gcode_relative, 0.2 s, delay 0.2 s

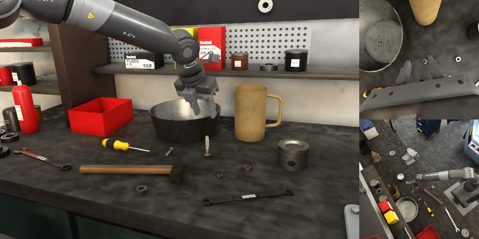R 382 650 1007, 9 45 -89, 98 -20 -1, 44. Camera 659 -138 1279, -39 86 -33, 92 40 -5

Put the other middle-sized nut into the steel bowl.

G91 G1 X35.2 Y-20.0 Z-22.5 A-0.3 B0.3 C0.9 S44.0
